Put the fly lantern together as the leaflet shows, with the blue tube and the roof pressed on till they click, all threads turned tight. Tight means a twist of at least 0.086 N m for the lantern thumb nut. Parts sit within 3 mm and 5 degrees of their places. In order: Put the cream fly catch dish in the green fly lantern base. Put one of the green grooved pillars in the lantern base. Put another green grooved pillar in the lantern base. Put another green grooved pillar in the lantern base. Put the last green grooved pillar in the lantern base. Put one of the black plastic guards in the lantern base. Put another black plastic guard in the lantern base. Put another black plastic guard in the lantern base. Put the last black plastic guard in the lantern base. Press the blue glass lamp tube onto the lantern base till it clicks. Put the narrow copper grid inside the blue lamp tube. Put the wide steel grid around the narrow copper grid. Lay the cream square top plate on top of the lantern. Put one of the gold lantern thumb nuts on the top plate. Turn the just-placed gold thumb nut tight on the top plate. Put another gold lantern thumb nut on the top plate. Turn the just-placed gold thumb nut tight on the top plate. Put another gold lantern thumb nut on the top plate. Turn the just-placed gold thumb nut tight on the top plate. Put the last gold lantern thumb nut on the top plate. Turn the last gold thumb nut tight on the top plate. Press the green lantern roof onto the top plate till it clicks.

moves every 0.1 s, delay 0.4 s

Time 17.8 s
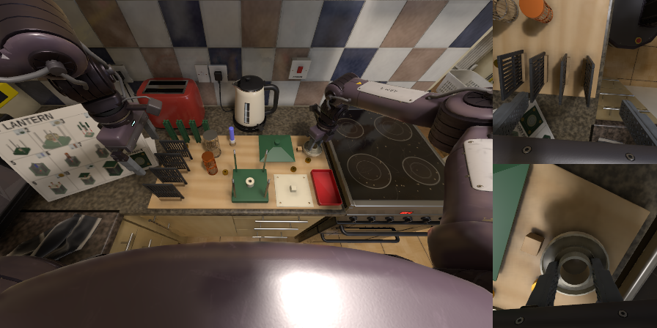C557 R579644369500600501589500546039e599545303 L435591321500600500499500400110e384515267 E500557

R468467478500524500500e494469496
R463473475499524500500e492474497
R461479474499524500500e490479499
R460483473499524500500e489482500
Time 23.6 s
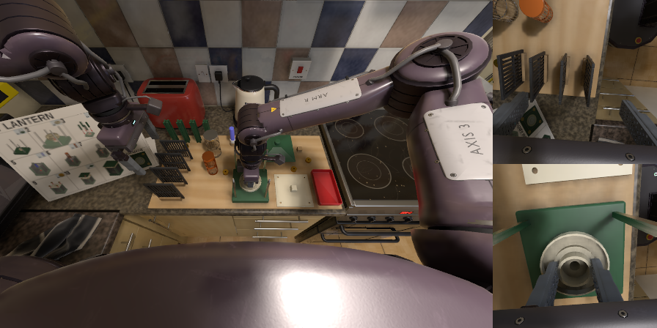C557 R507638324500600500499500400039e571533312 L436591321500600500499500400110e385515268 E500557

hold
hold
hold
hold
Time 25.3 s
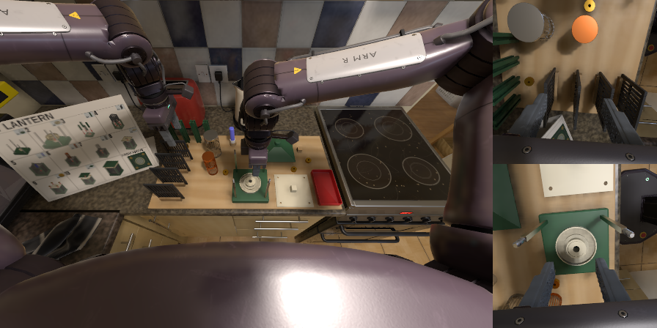C557 R512612325500600500499500400049e580517305 L446601348500600499500499400058e404510289 E500557

R551498503e534506477 L516515540e544529527
R551498503e532507477 L513514533
R551498503e529507476 L509513524
R550498502e525508477 L504511513e523523510
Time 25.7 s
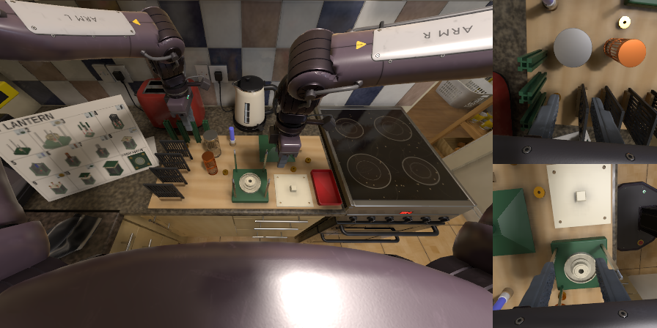C557 R532604326500600500499500400049e595511294 L453607368500600499500499400037e421515303 E500557

R548497502e522509478 L501509504e511519506
R543497503e517508482 L498506499
R536498502
R524499501
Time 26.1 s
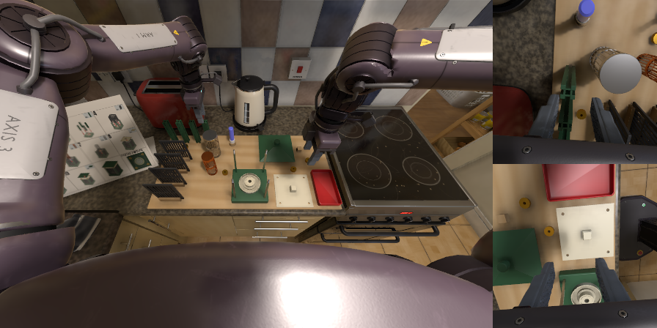C557 R554603328500600499499499400049e610514282 L459614383500600499500499400037e437525311 E500557

R514499501
R506499500
R501499499
R499499498500499500500
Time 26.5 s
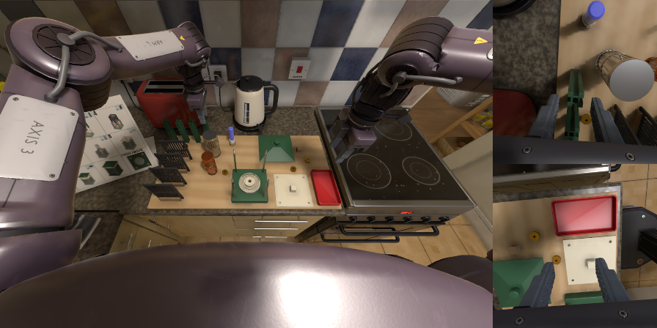C557 R574602329499600499499499400049e619518272 L459617385500600500500500400037e439529312 E500557

hold
hold
R499499499
hold
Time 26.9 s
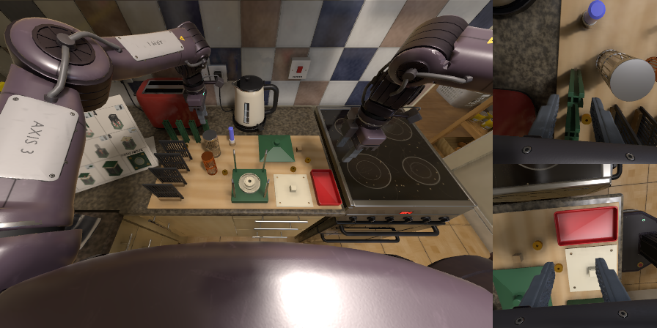C557 R578602330500600499499499400049e620519271 L459617385500600500500500400037e438529312 E500557

hold
L497500497
hold
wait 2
L499504497
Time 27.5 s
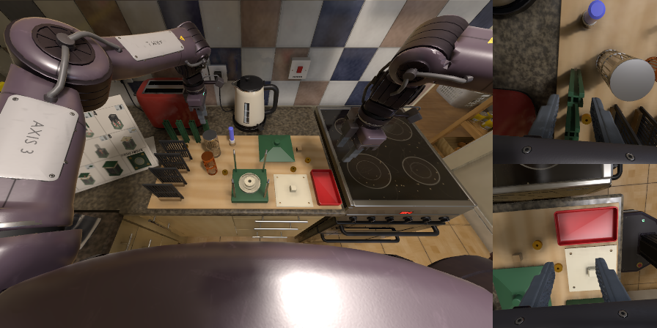C557 R578602330500600499500499400049e621520271 L459617385500600500500500400037e439529312 E500557

L499511497500501500500
L499521498
L498527499
L498527498e503524505
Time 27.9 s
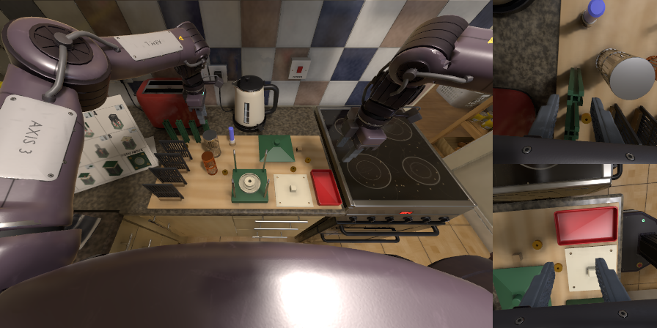C557 R578602330500600499500499400049e621520271 L459617384500600500500500400037e438529312 E500557

L499522498
L499516497
L499510497
hold
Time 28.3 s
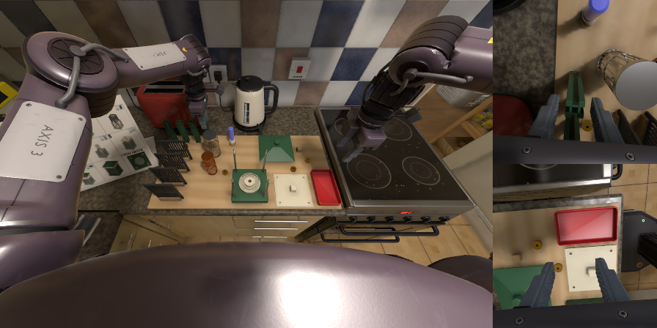C557 R578602330500600499500499400049e621520271 L459625384500600500499500400037e438534313 E500557

hold
L499500498501500500477
hold
L498499498500500500500
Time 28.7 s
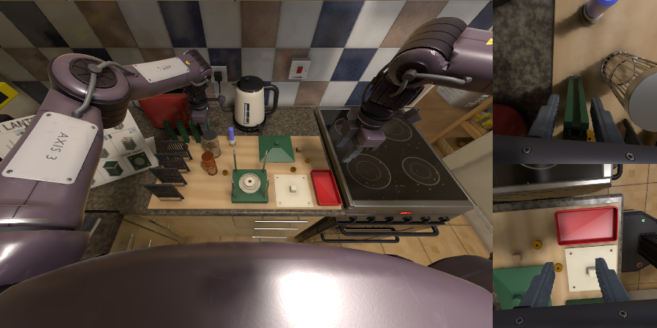C557 R578603330500600499500499400049e621520271 L459633384500600500499500400037e439540314 E500557

hold
L499499497
hold
hold
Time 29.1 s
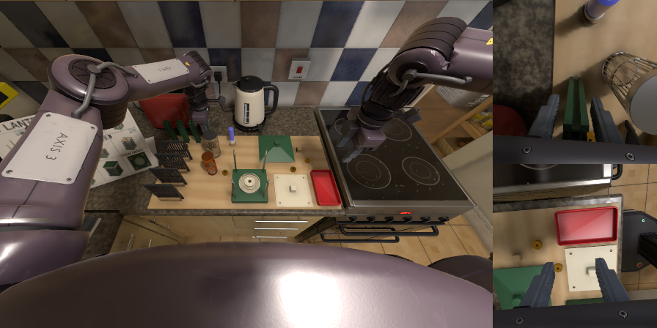C557 R578603330500600499500499400049e621520271 L459634384500600501499501400037e438540314 E500557

hold
L499494498500500500490
L499487498
L499478497
L498470495
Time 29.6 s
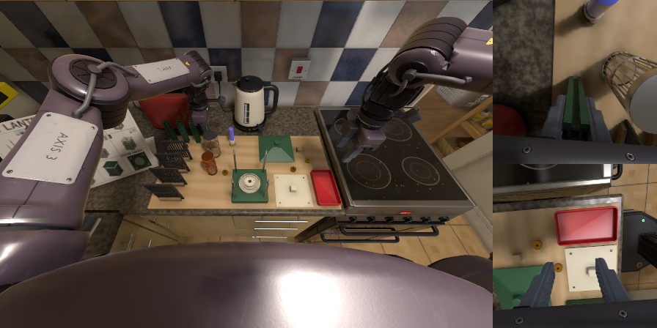C557 R578603330500600499500499400049e621520271 L459634384500600500499500400020e438540314 E500557

L493467485
L488467474
L483469465
L482472459
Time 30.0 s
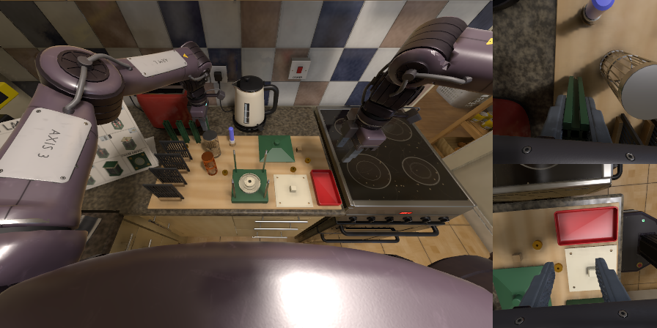C557 R578603330500600499500499400049e621520271 L459627384500600500499500400020e438537314 E500557

L486473457e465478477
L493472458e476474476
L507472460e487476480
L521473463e499476486
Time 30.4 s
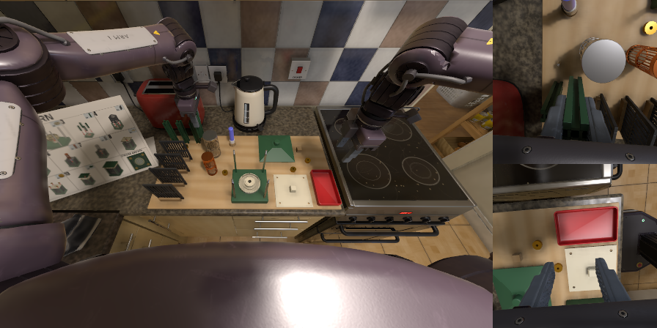C557 R578603330500600499500499400049e621520271 L453613373500600501499501400020e423526308 E500557

L533477471e511479495
L542480477e521481500
L545482481e527482502
L545482482e527485503
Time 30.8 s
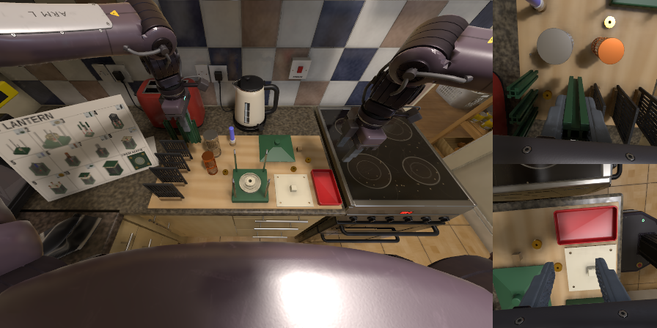C557 R578602330500600499500499400049e621520271 L454600356500600501499501400020e410515297 E500557

L544483482e529485502
L542484482e530485500
L536488484e526490502
L527494488
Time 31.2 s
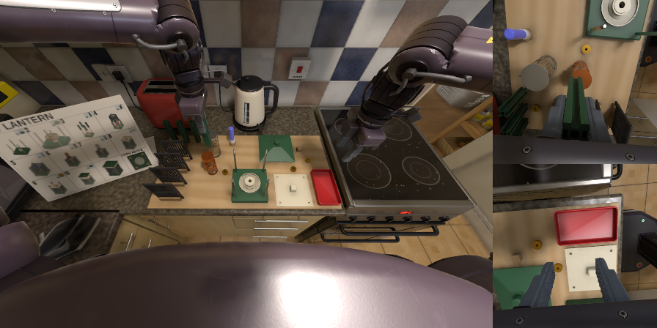C557 R578602330500600499500499400049e620520271 L472592346499600500499500400020e416506295 E500557

L516501493
L506506497
L500505498
hold
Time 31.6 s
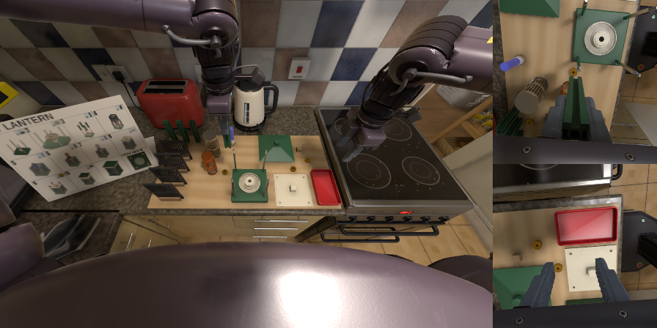C557 R578602330500600500500500400049e620520271 L489586339499600500499500400020e428500295 E500557

L499499498
hold
hold
hold
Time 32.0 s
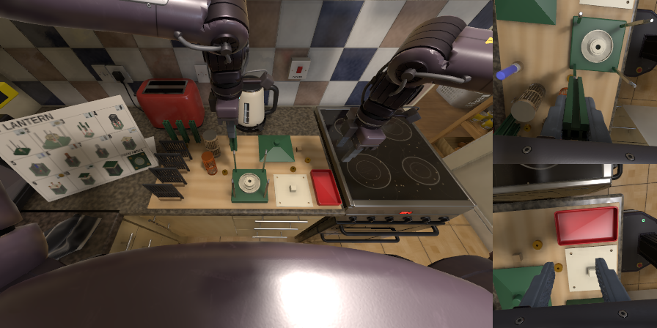C557 R578603330500600499500499400049e620519271 L492588338500600500499500400020e431501297 E500557

L498499500
L498499501
hold
hold
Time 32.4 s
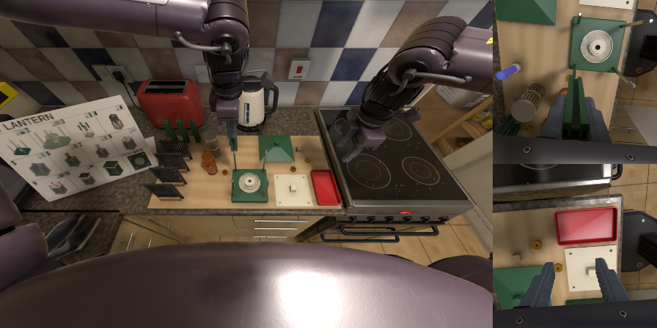C557 R578603330500600499500499400049e620520271 L493588338500600500499500400020e430501297 E500557

hold
L499501498
L498502498
L497504498
L497505498
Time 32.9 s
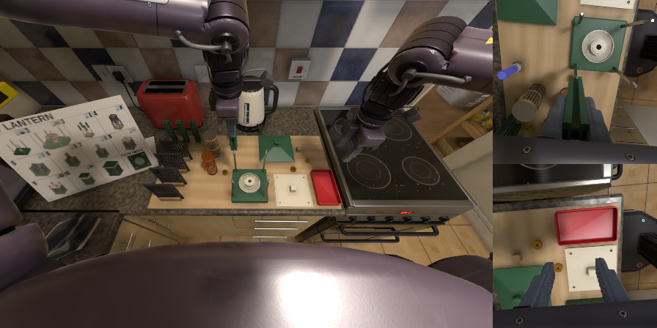C557 R578603330500600499500499400049e620520271 L492588338500600500499500400020e431501297 E500557

L498505499
L498504499
L499505498
L499505498
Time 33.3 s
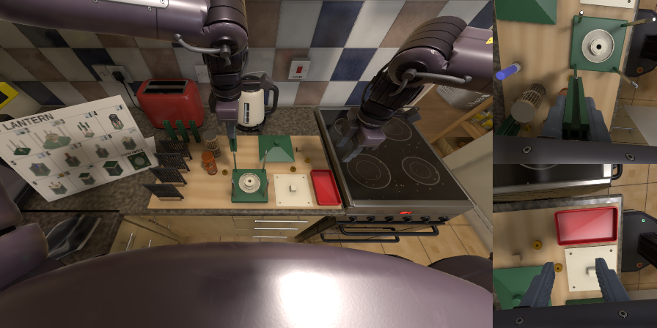C557 R578603330500600499500499400049e620520271 L492589338500600500499500400020e430501297 E500557

L498505499
L498505499
L499505498
L499504498
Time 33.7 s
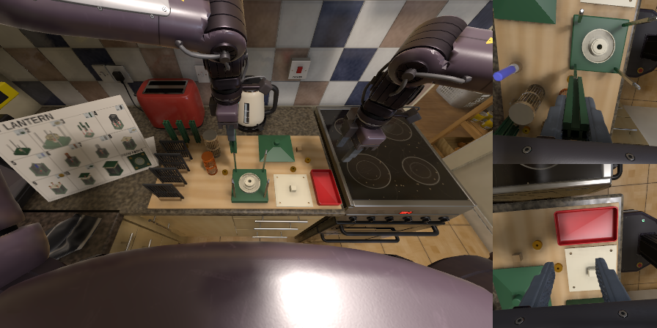C557 R578603330500600499500499400049e620520271 L492592338500600500499500400020e430502298 E500557

L499504499
L499503499
L499502499
hold
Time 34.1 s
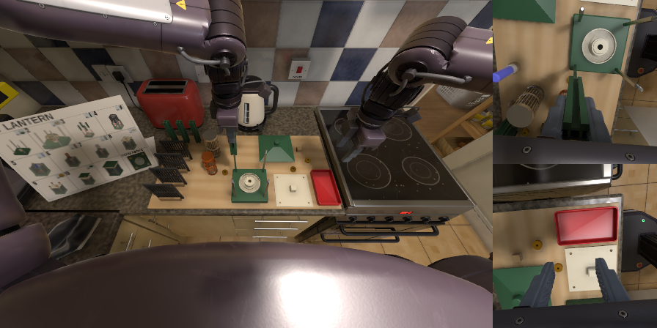C557 R578603330500600499500499400049e620520271 L492594338500600500499500400020e430504299 E500557

hold
hold
L499506499
L499514499
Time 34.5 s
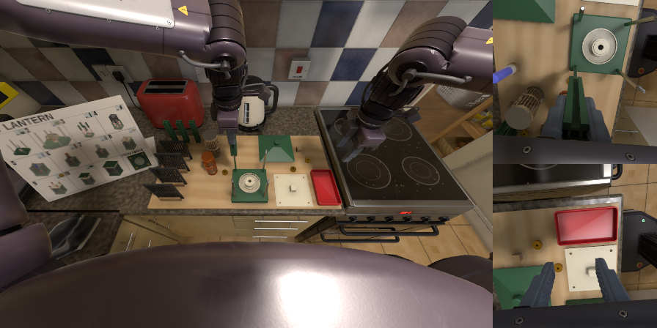C557 R578603330500600499500499400049e620520271 L492596338500600500499500400020e430504300 E500557

L498526499e503511508
L498536499e504516511
L499542499e504521513
L499543499e506522513
L499537499
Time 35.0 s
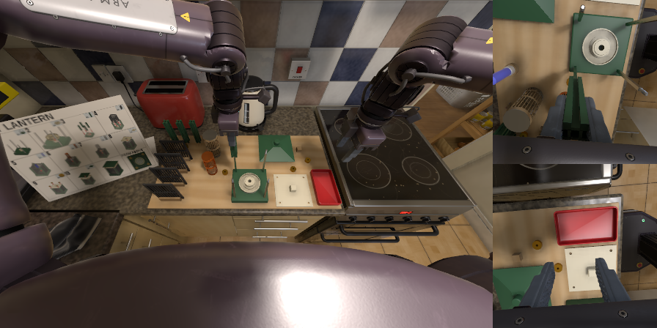C557 R578603330500600499500499400049e620520271 L492599338500600500499500400020e430506301 E500557

L499530499
L498520499501499500500
L498511499501499500511
L499504499500500500500
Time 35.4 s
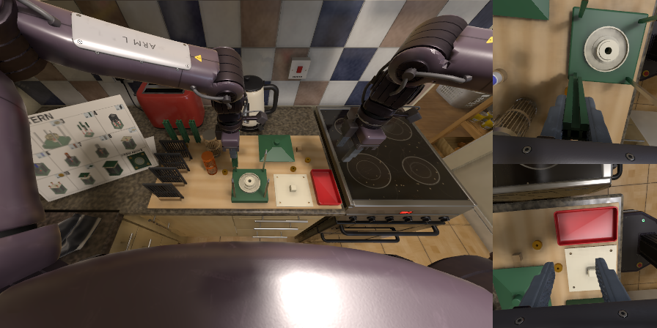C557 R578602330500600499500499400049e620519271 L492616338500600500499500400020e432514306 E500557

hold
hold
hold
hold
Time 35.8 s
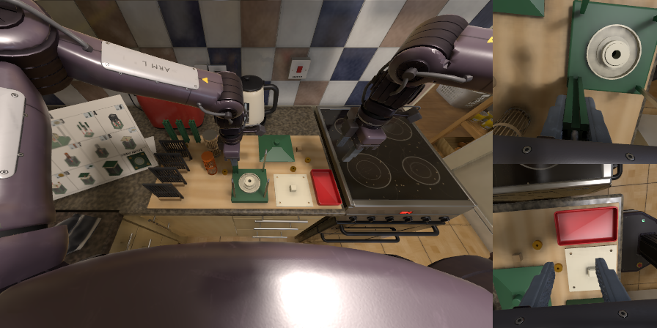C557 R578602330500600499500499400049e620519271 L492626338500600501500501400020e433519309 E500557

hold
hold
hold
L498499498
hold
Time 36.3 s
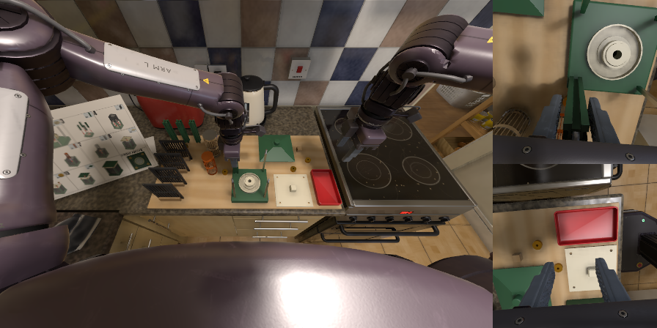C557 R578602330500600499500499400049e620519271 L492626338500600500500500400031e433520309 E500557

L499499499
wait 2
L499494498
L499486498
L499474499
L499464500500500500507e497481491
